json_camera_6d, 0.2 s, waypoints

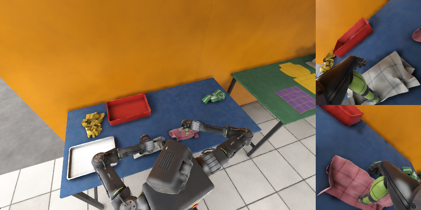R 225 205 1251, 0 67 75, -24 -72 65, 83, tips 15 -2 124, 21 95 125, 4 96 125, -13 97 122, -27 93 108. L -76 305 1167, 2 66 75, 38 69 -62, 96, tips 15 12 123, 21 -106 124, 4 -106 126, -13 -107 122, -27 -101 104. Base. Camera 1909, -2 -67 -74
{"right": {"position": [0.225, 0.205, 1.251], "rotation": [-0.970, 0.184, -0.158, -0.242, -0.723, 0.647], "gripper": 0.083, "thumb": [0.015, -0.002, 0.124], "index": [0.021, 0.095, 0.125], "middle": [0.004, 0.096, 0.125], "ring": [-0.013, 0.097, 0.122], "little": [-0.027, 0.093, 0.108]}, "left": {"position": [-0.076, 0.305, 1.167], "rotation": [0.926, -0.296, 0.233, 0.376, 0.690, -0.618], "gripper": 0.096, "thumb": [0.015, 0.012, 0.123], "index": [0.021, -0.106, 0.124], "middle": [0.004, -0.106, 0.126], "ring": [-0.013, -0.107, 0.122], "little": [-0.027, -0.101, 0.104]}, "base": [0.000, 0.000, 0.000]}

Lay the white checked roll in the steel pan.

{"right": {"position": [0.225, 0.213, 1.258], "rotation": [-0.970, 0.184, -0.158, -0.243, -0.723, 0.647], "gripper": 0.083, "thumb": [0.015, -0.002, 0.124], "index": [0.021, 0.095, 0.125], "middle": [0.004, 0.096, 0.125], "ring": [-0.013, 0.097, 0.122], "little": [-0.028, 0.097, 0.106]}, "left": {"position": [-0.073, 0.317, 1.167], "rotation": [0.926, -0.295, 0.233, 0.376, 0.689, -0.620], "gripper": 0.096, "thumb": [0.015, 0.012, 0.123], "index": [0.021, -0.106, 0.124], "middle": [0.004, -0.106, 0.126], "ring": [-0.013, -0.107, 0.122], "little": [-0.028, -0.104, 0.102]}, "base": [0.000, 0.000, 0.000]}
